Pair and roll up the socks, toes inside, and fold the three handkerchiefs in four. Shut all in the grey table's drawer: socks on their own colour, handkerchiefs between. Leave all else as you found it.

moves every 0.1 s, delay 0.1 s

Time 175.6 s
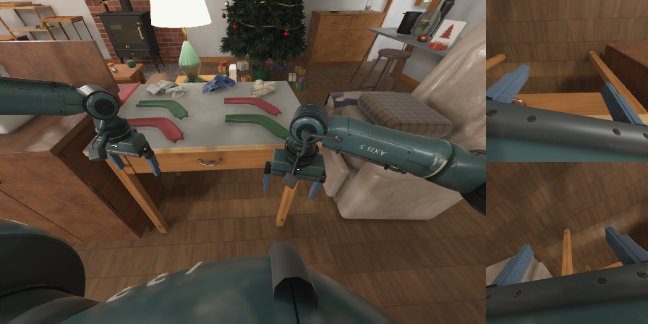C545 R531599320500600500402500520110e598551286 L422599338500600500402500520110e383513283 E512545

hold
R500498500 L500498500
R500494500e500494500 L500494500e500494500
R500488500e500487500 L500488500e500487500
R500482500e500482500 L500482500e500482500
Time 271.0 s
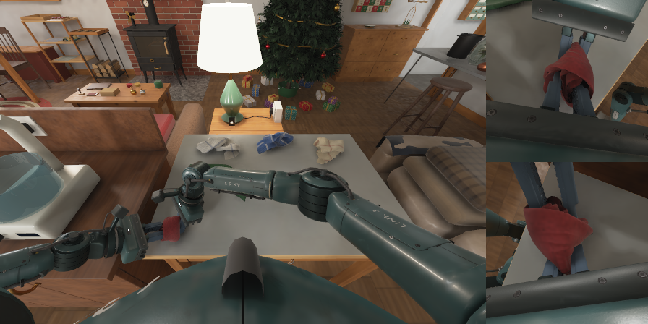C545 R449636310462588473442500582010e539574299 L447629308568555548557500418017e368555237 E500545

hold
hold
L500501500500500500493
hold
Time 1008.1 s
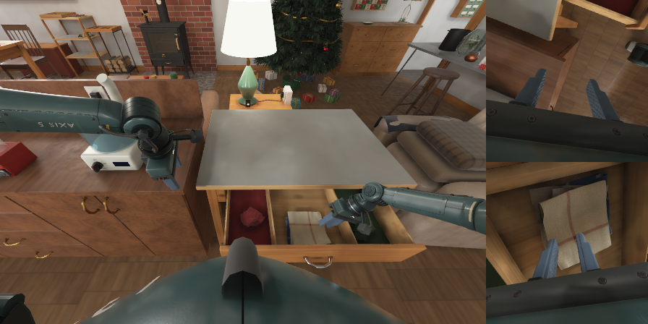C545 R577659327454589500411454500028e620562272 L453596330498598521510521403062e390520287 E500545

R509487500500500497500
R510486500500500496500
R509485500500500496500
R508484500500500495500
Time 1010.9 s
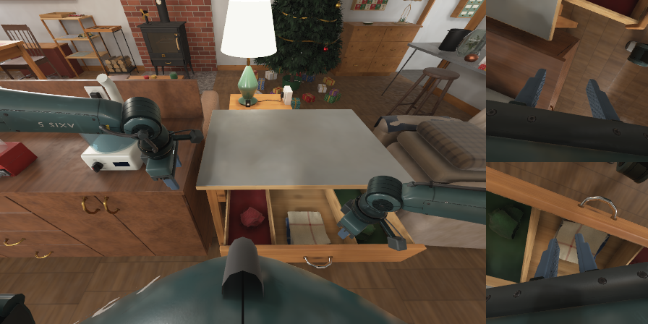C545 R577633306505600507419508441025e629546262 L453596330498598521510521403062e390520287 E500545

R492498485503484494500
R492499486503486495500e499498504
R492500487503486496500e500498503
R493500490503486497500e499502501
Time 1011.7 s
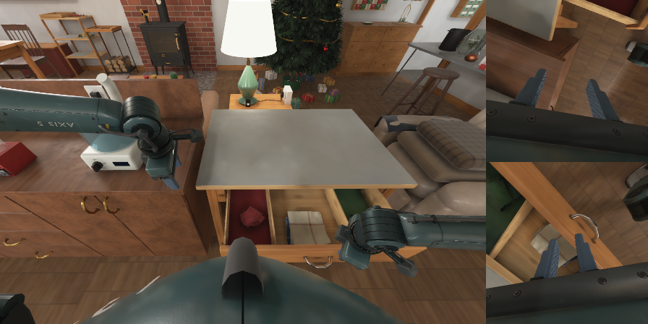C545 R571633295512597521451524416025e629547263 L453596330498598521510521403062e390520287 E500545

R493508490505486498500
R493510490505486499500
R493511491505486499500e501511493
R494511492505486499500e501512491
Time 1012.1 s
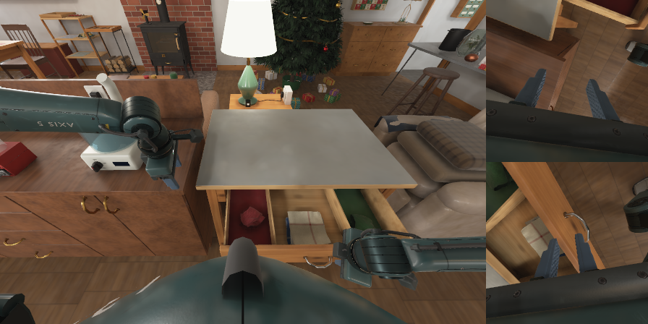C545 R567637290508594532474533409025e628551262 L453596330498598521510521403062e390520287 E500545

R495512492505487499500e500511493
R495513493505489499500e500511495
R495512494504490500500e499510494
R496512495503492500500e499508497
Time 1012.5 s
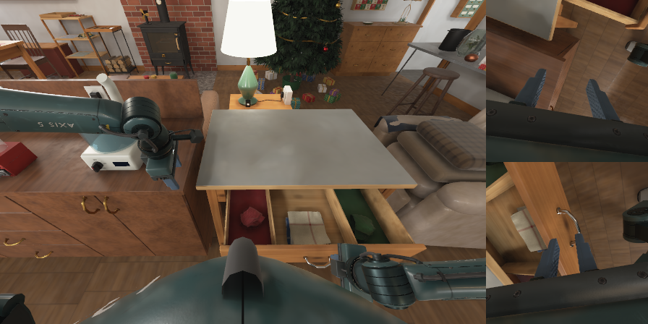C545 R565643287504592540491540409025e628556259 L453596330498598521510521403062e390520287 E500545

R497512496503493500500e498506501
R497512497502495500500e497507502
R498511498501497500500e497506502
R499511500
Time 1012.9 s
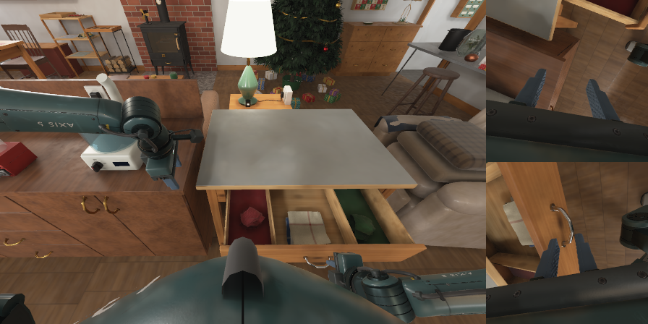C545 R564647286500590543499543410025e628558259 L453596330498598521510521403062e390520287 E500545

R500511501
R500510502
R501509502
hold
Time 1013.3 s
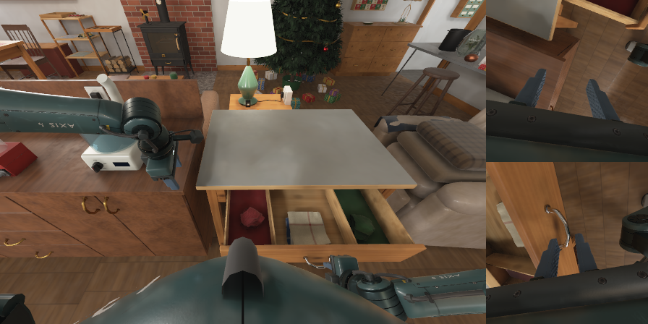C545 R564653286500590544500544410025e626562261 L453597330498598521510521403062e390520287 E500545

R500501501
hold
hold
R500506503
R500512505
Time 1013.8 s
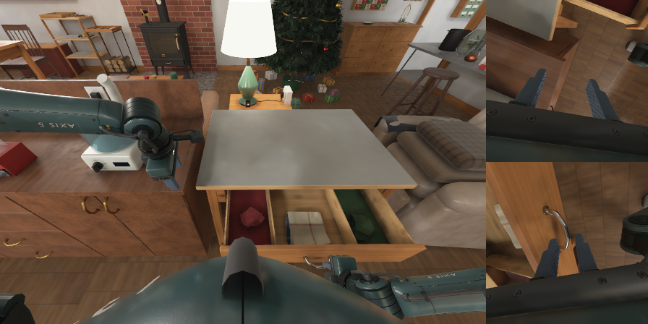C545 R564654286500590543500543410025e626562261 L453597330498598521510521403062e390520287 E500545

R500516507
R500516508
R500515507
R500512506
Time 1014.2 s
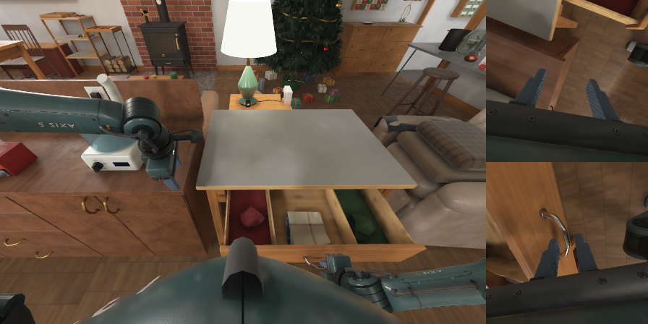C545 R564660289500590544500544410025e624565264 L453596330498598521510521403062e390520287 E500545

R500507503
hold
R500500500
hold
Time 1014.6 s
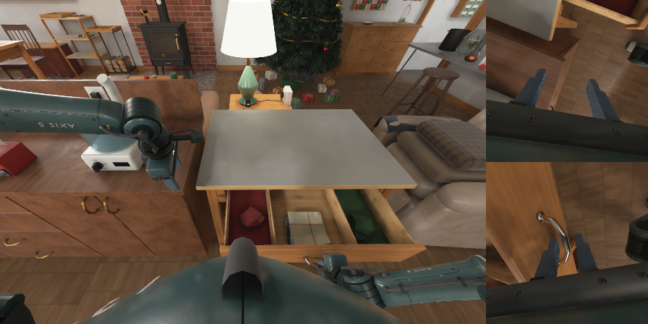C545 R564663291500590543500543410025e622567265 L453596330498598521510521403062e390520287 E500545

R500500500500499500475
hold
hold
hold
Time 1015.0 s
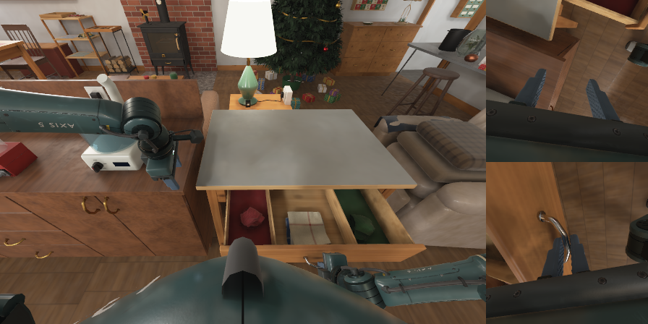C545 R564663291499590544500544410009e622566265 L453597330498598521510521403062e390520287 E500545

R500501498500500499500
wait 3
R500501500
R500501501
R500501504500500500500
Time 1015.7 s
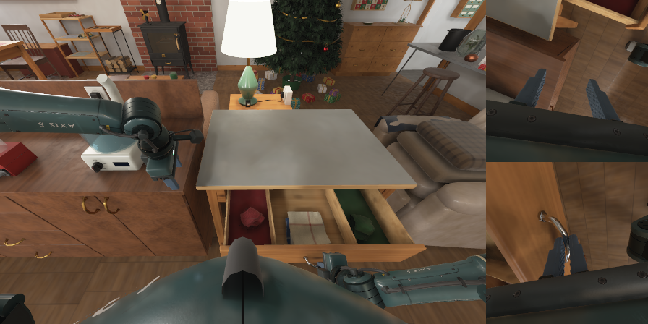C545 R564663292500590544500544410009e622567265 L453597330498598521510521403062e390520287 E500545

R500501506
R500501509501500500500
R500501512502499500500e498499506
R500501516503499500500
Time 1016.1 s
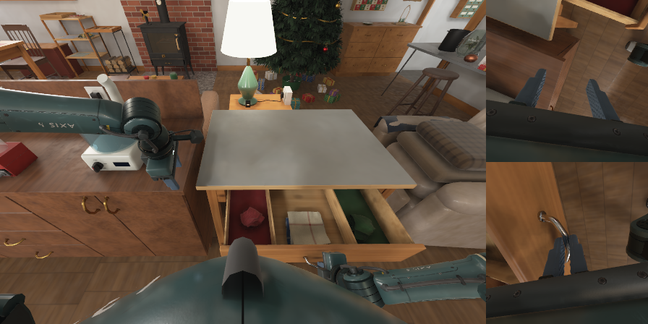C545 R564663292500590543500543410009e622566265 L453596330498598521510521403062e390520287 E500545

R500501519504500500500
R500501520
R500501522505499499500
R501501524
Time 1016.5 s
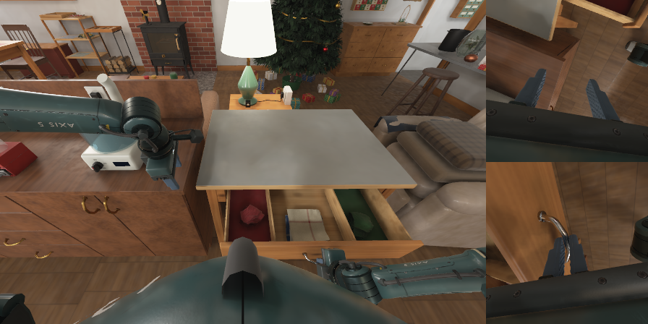C545 R564663295500590544500544410009e622566267 L453596330498598521510521403062e390520287 E500545

R501501524505500500500
R501501524505500500500
R501501525505499500500
R501501527505499500500
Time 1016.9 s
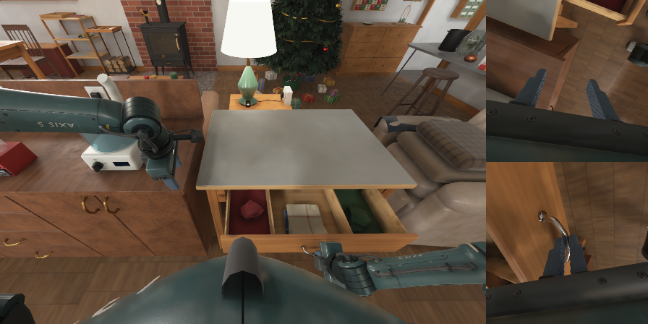C545 R564663301500588547500547412009e621566269 L453596330498598521510521403062e390520287 E500545

R501501527505500499500
R501500527505500499500
R501500527505500500500e494500510
R501500528505499500500
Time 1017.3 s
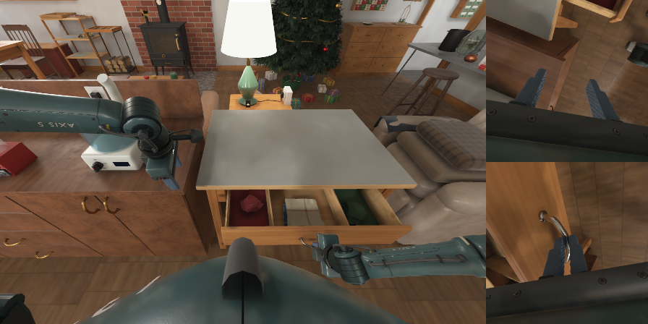C545 R564663308500586550500550414009e620566270 L453596330498598521510521403062e390520287 E500545

R501500528505499499500
R501500527505500499500
R501500526505500500500
R501500525
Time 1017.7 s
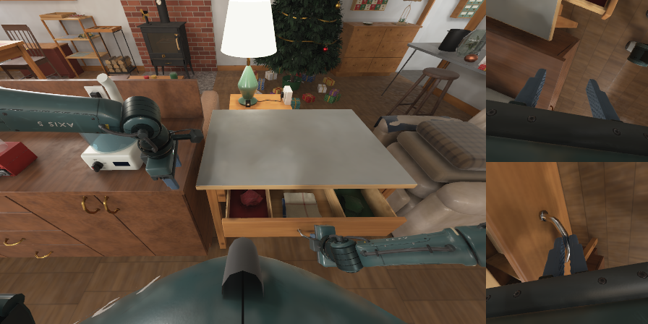C545 R563662316500585553500553415009e618566274 L453596330498598521510521403062e390520287 E500545

R501500524504500499500
R501500524505500499500
R501500524
R501500524504499500500
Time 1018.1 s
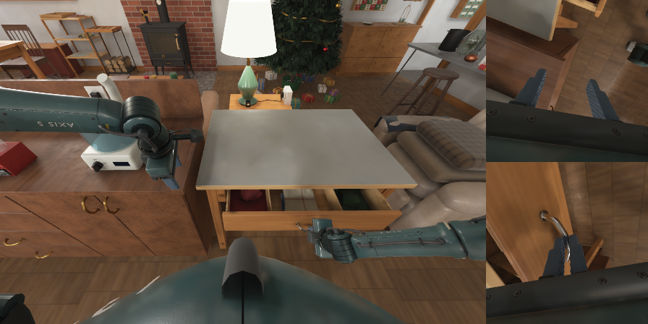C545 R563662323500583556500556417009e616566275 L453596330498598521510521403062e390520287 E500545

R501500523505499500500
R501500523505500499500
R501500523504500499500
R501500524504500499500
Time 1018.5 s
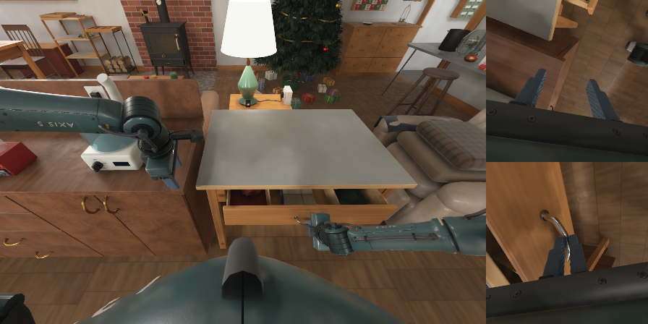C545 R563662329500581559500559419009e615567277 L453596330498598521510521403062e390520287 E500545

R501500523504499499500
R501500523504499500500e493500508
R501500523504499500500
R501500522504500499500
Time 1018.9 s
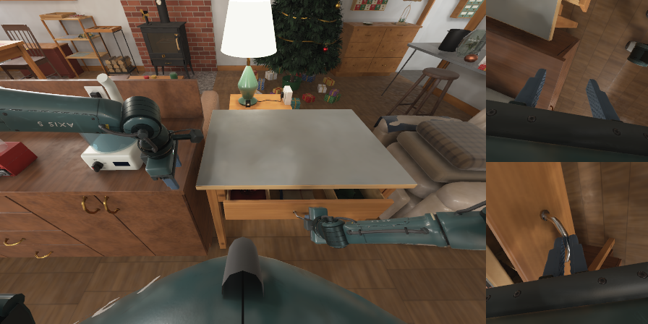C545 R563662335499579561500561421009e613567279 L453596330498598521510521403062e390520287 E500545

R501500521504500499500
R502500521
R502500521504500499500
R502500521
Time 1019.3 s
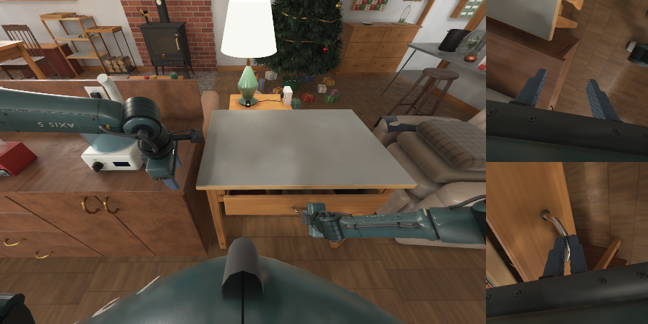C545 R563663341500578563500563422009e611568281 L453596330498598521510521403062e390520287 E500545

R502500520
R502500519
R502500519
R502500519
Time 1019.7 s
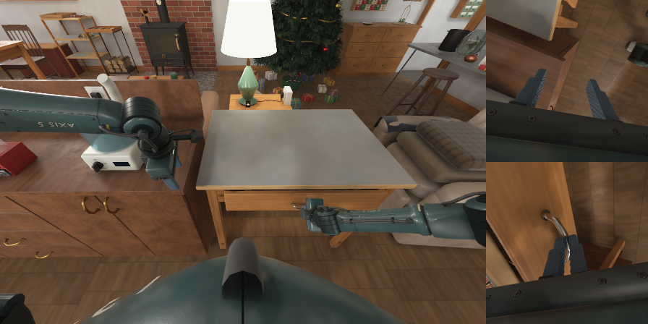C545 R563663346500577564500564423009e609568283 L453596330498598521510521403062e390520287 E500545

R502500519
R502500518
R502500518
R502500517
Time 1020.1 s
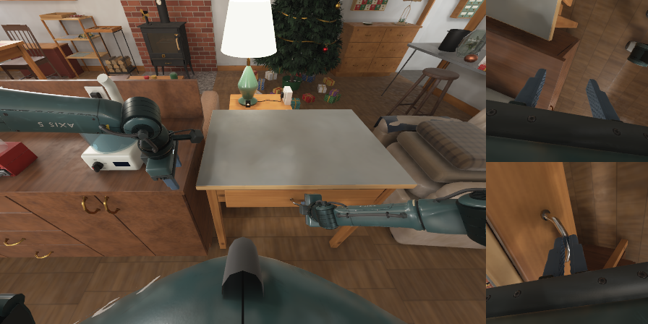C545 R563663351500577564500564423009e607568285 L453596330498598521510521403062e390520287 E500545

R502500517
R502500516
R502500515
R502500514
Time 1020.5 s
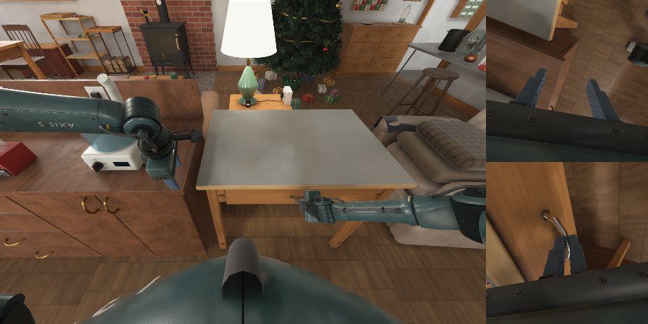C545 R563662354500577564500564423009e606568286 L453596330498598521510521403062e390520287 E500545

R502500513
hold
hold
hold
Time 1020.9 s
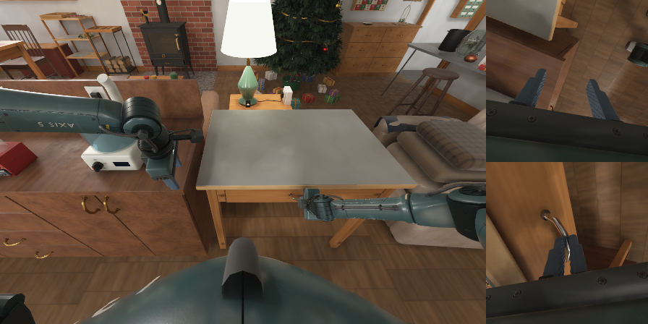C545 R563662356500577564500564423009e605568287 L453596330498598521510521403062e390520287 E500545

R502500509
R502500511
R502500512
R502500512
R502500511e496500503
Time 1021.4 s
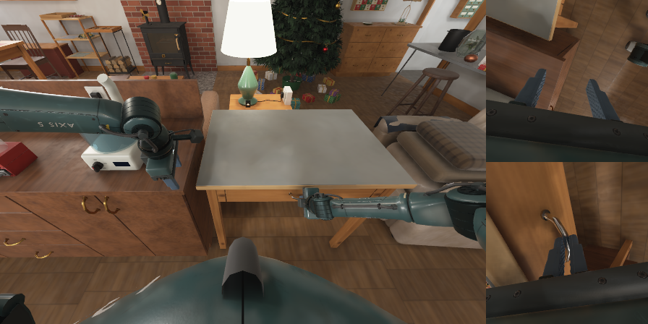C545 R563662357500577564500564423009e604568287 L453596330498598521510521403062e390520287 E500545

R502500510e496500504
R502500510e496500503
Re497501502
hold
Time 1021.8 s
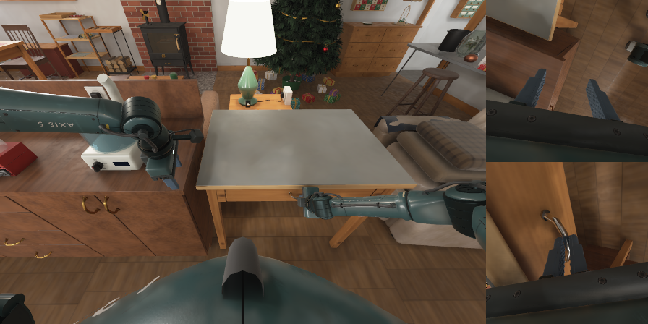C545 R563663357500577564500564423009e604568288 L453596330498598521510521403062e390520287 E500545

hold
R502500507
R502500505
R502500503
R502500501502499499500
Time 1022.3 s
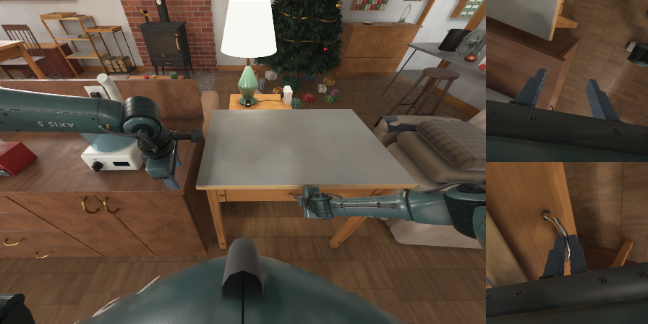C545 R563662357500577564500564423009e604568287 L453596330498598521510521403062e390520287 E500545

hold
hold
R502500501501499500517
hold
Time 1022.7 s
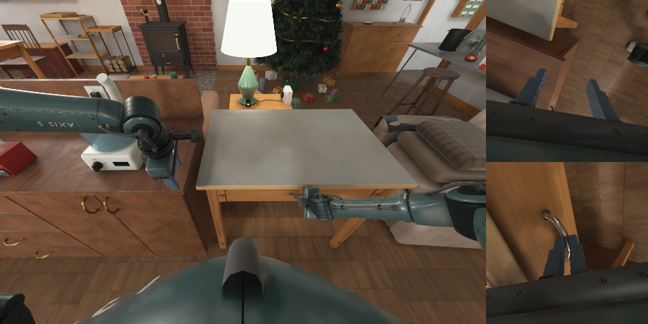C545 R563662357500576565500565424009e605568287 L453596330498598521510521403062e390520287 E500545

R502500501500500499500
hold
R499500500
hold
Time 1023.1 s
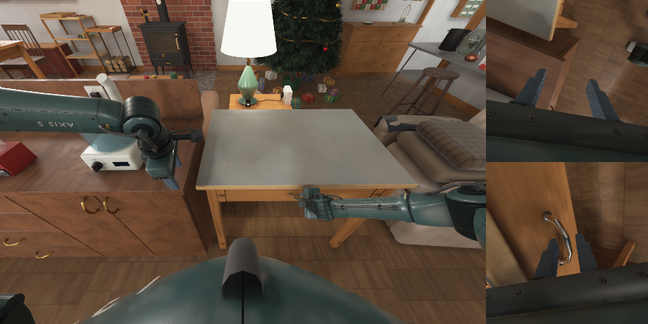C545 R563662357500576565500565424026e605568287 L453596330498598521510521403062e390520287 E500545

hold
R500498498
R500495496
R500492494
R500490491
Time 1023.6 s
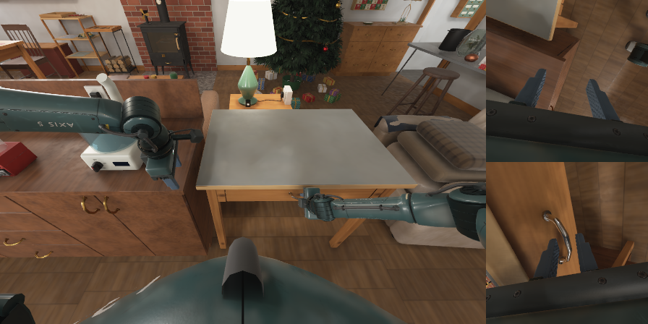C545 R563661356500576565500565424026e605568286 L453596330498598521510521403062e390520287 E500545

R500488489
R501487488
R501486487
R502485486499500500500e511488494
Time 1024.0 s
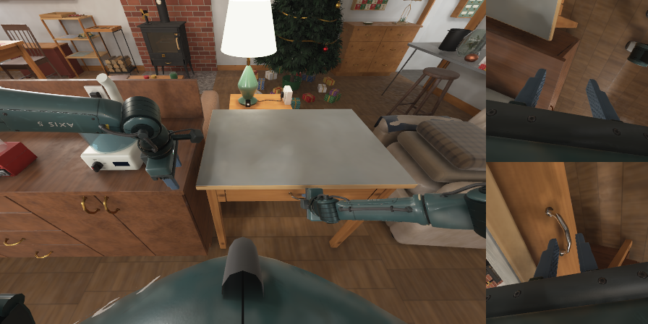C545 R563656351500576565500565424026e610565284 L453596330498598521510521403062e390520287 E500545

R504483483498500500500e513484493
R507481481498500500500
R508479479497500500500
R509478477496500500500
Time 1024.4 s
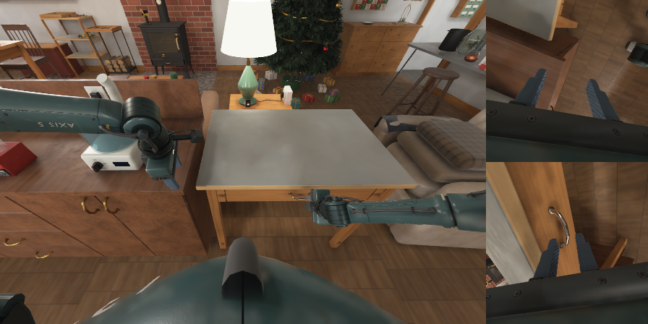C545 R566648343500577564500564423026e617557279 L453596330498598521510521403062e390520287 E500545

R510477476496500500500
R511477475496500500500
R511477475495500500500
R511477476495500500500
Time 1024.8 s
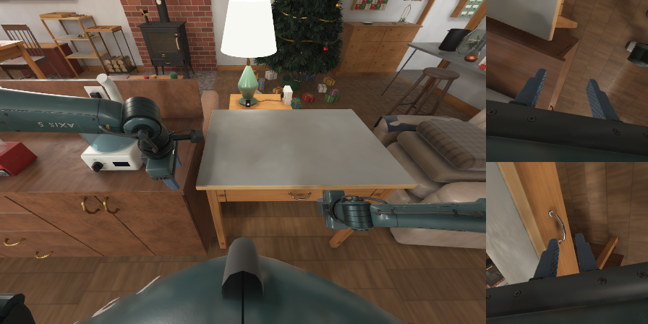C545 R570639334500580559501559420026e624551272 L453596330498598521510521403062e390520287 E500545

R511478478496500500500
R511480479496500500500
R509482480496500500500
R508484482496500500500
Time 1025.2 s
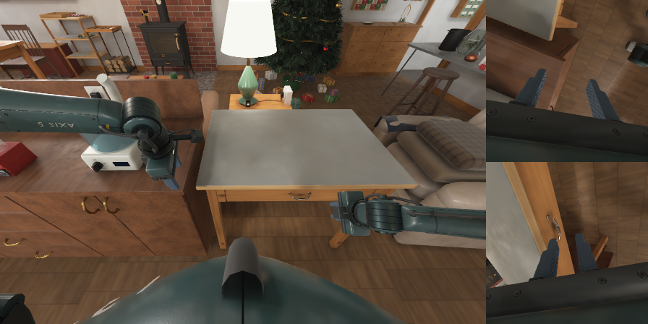C545 R574629324500584554501554416026e630545260 L453596330498598521510521403062e390520287 E500545

R507488486497500500500
R505491490498500500500
R503495495
hold
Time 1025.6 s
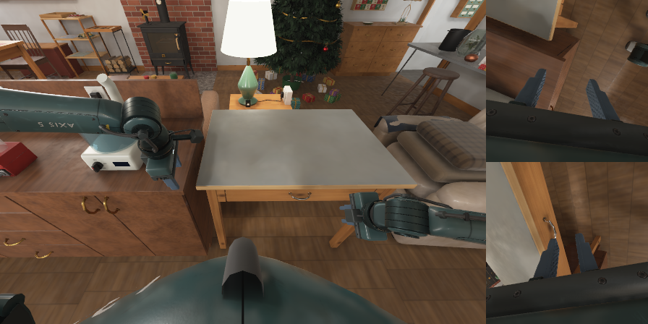C545 R577623317500586550501550414026e633542251 L453596330498598521510521403062e390520287 E500545

hold
R500500500
hold
hold
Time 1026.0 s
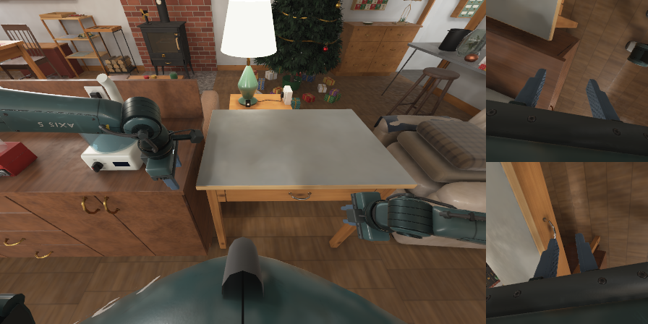C545 R578623317500587550501550413026e633542251 L453596330498598521510521403062e390520287 E500545

hold
hold
hold
hold
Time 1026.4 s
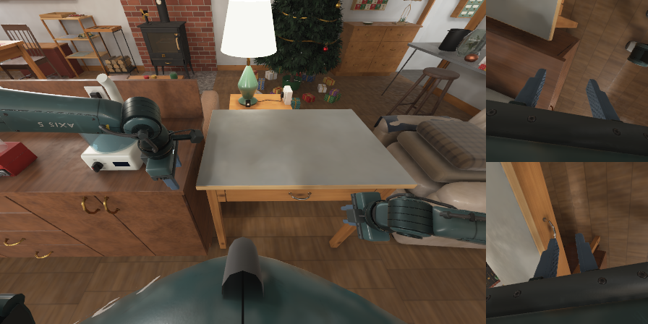C545 R578623317500587550501550413026e633542251 L453596330498598521510521403062e390520287 E500545

done
